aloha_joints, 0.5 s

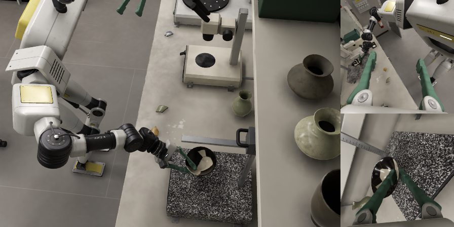R joints -43 117 52 105 -24 -37 -8, 739 -495 142, 81 -14 -56, -53 -59 -61, 4. L joints 114 43 -41 117 -65 48 -124, 399 78 458, -34 -83 -44, -75 52 -41, 124. Torso joints 424. Camera 724 -1136 1465, -7 57 -82, 99 11 0
[1.990, 0.759, -0.724, 2.036, -1.142, 0.836, -2.171, 1.00, -0.750, 2.038, 0.904, 1.826, -0.412, -0.652, -0.134, 0.03, 0.424]

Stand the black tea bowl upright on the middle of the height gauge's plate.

[1.990, 0.760, -0.723, 2.037, -1.142, 0.837, -2.171, 1.00, -0.790, 2.066, 0.887, 1.758, -0.441, -0.719, -0.025, 0.00, 0.424]
